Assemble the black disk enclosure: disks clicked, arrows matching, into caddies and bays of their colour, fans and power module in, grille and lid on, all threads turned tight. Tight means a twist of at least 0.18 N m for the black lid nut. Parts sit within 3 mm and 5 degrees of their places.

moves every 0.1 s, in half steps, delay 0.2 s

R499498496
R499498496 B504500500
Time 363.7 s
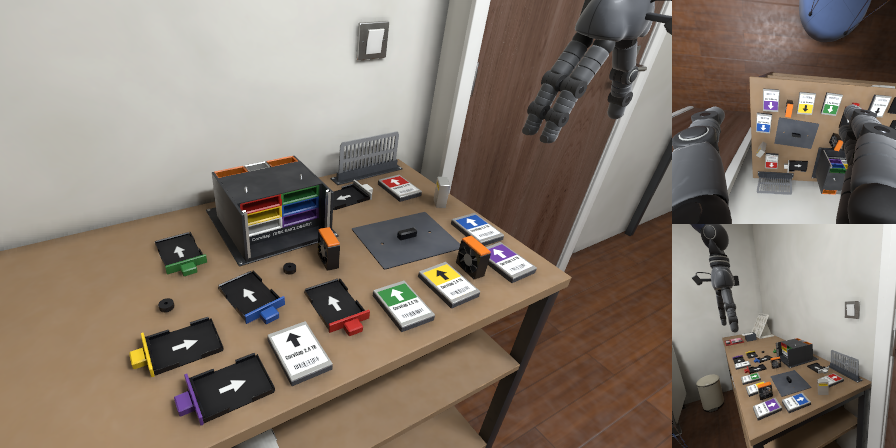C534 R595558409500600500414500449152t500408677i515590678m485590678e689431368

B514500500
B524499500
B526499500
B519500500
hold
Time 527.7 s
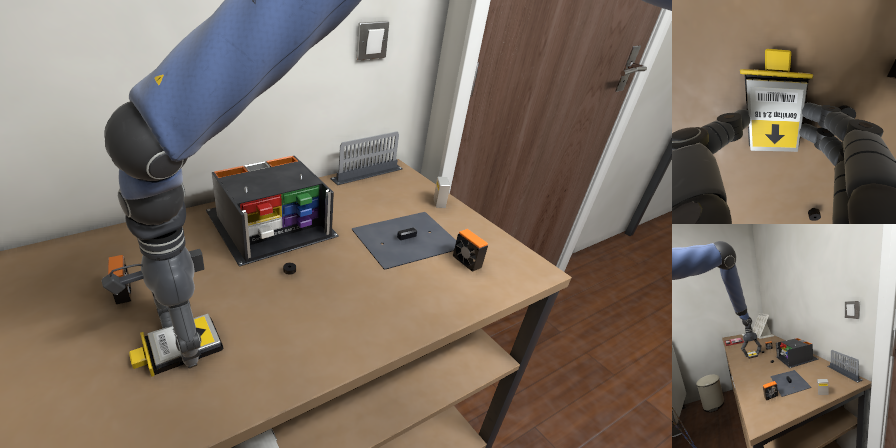C534 R444643375499600504452496587063t500446675i515531676m485531676e528485384

R501496498t500499500i500501500m500501500
R501496496498500499500t500498499i500503500m500503500
R502484494t500498500i500504500m500504500
R502470494t500495500i500513501m500514501
R501464496t500493501i500520501m500520501
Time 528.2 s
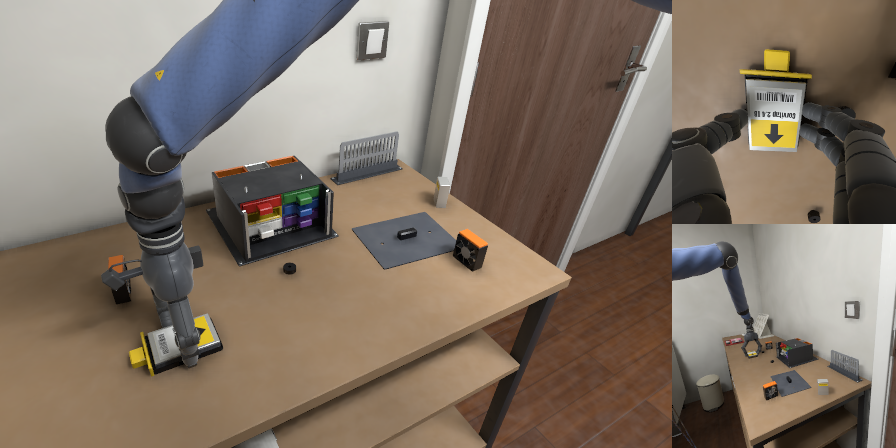C534 R444642375500600500451500587069t500442675i515534676m485533676e530484385

R501468498t500497501i500517501m500517501
R500480500t500502501m500510501
R500492500t500506501
Rt500507501
hold
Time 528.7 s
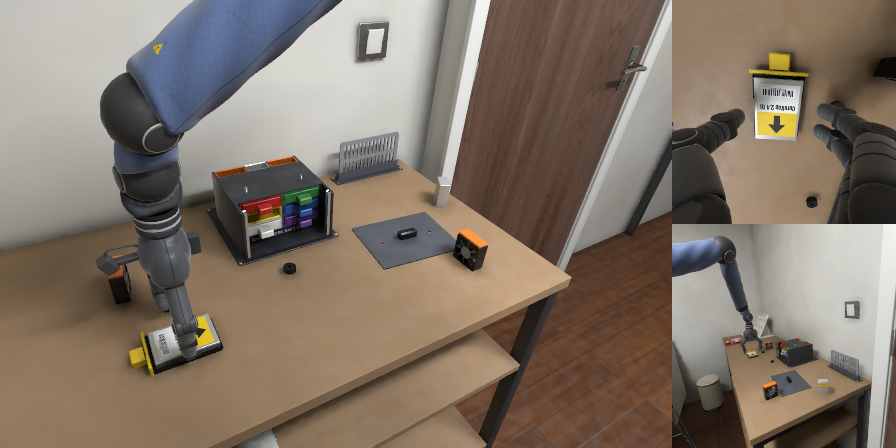C534 R444635375500600500451500587093t500438676i515553678m485553678e532479384

hold
Rt500501500
R502498492t500505500i500495500m500495500
R506498485
R512498478t500505500i500495500m500495500
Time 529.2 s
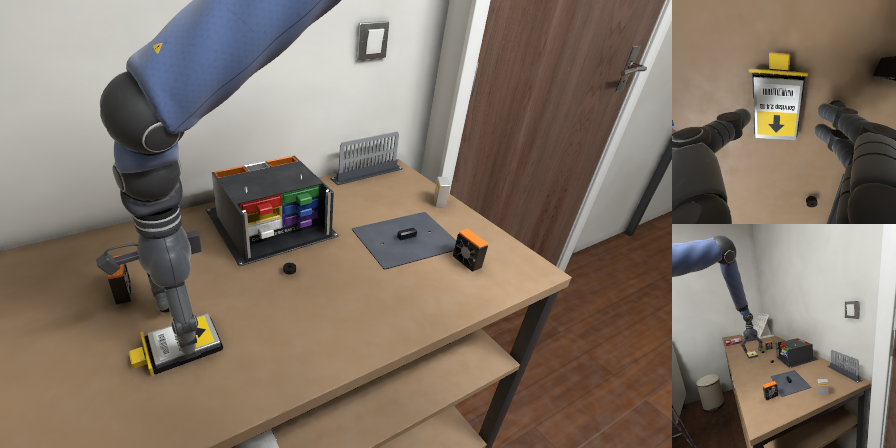C534 R444635375500600500451500587086t500445677i515553678m485554678e532479384

R513498476t500505500i500495500m500495500
R510500480t500505500i500495500m500495500
R505500489t500505500i500495500m500495500
Rt500505500i500495500m500495500
Rt500505500i500495500m500495500
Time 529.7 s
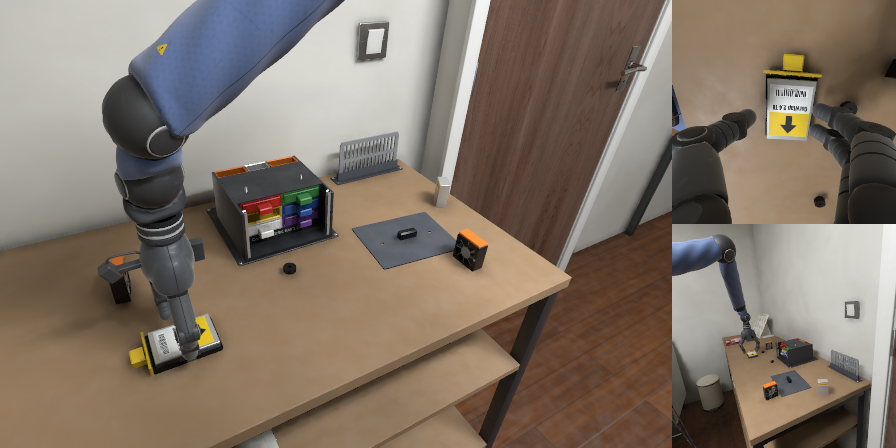C534 R446635370500600500451500587070t500453677i515545678m485546678e532478384

Rt500505500i500495500m500495500
Rt500505500i500495500m500495500
Rt500505500i500495500m500495500
Rt500505500i500495500m500495500
Rt500505500i500495500m500495500
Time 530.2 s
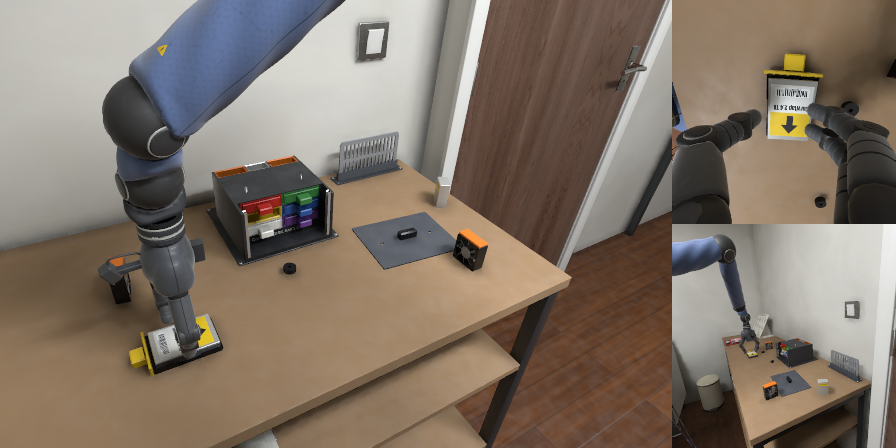C534 R446635371500600500451500587055t500461677i515537678m485538678e532478384

Rt500505500i500495500m500495500
Rt500505500i500496500m500495500
Rt500505500i500496500m500495500
Rt500505500i500496500m500495500
Rt500505500i500496500m500495500
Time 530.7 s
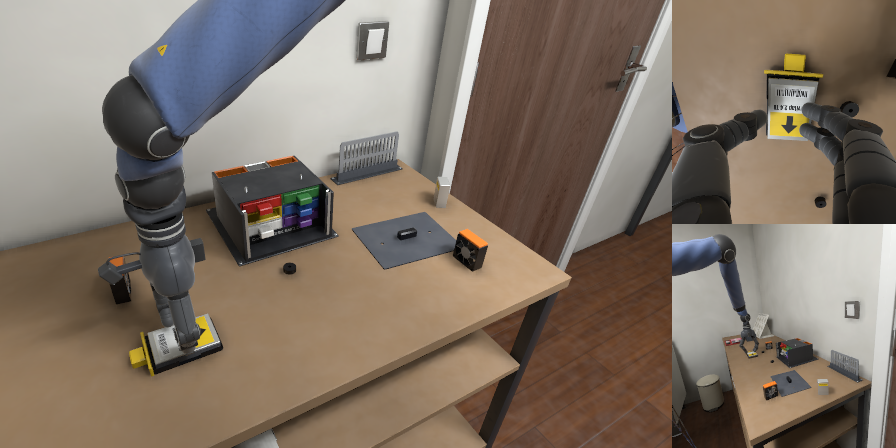C534 R446635371500600500451500587040t500468677i515531678m485531678e532478384

Rt500505500i500496500m500495500
Rt500505500i500496500m500495500
Rt500505500i500496500m500495500
Rt500505500i500496500m500495500
Rt500505500i500496500m500495500
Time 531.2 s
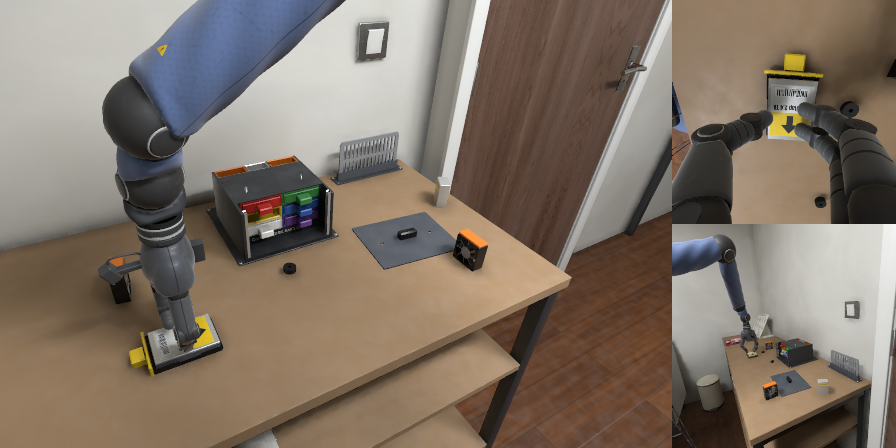C534 R446635371500600500451500587026t500476677i515525678m485523678e532478384

Rt500505500i500496500m500495500
Rt500505500i500496500m500495500
Rt500505500i500496500m500495500
Rt500505500i500496500m500495500
Rt500505500i500496500m500495500
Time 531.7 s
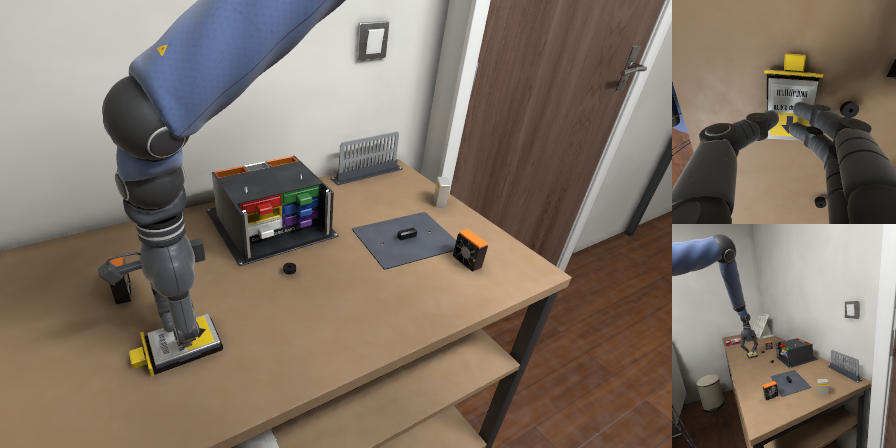C534 R446635371500600500451500587012t500484677i515519678m485516678e532478384

Rt500505500i500496500m500495500
Rt500505500i500496500m500495500
Rt500504500i500496500m500495500
Rt500503500i500496500m500495500
Ri500496500
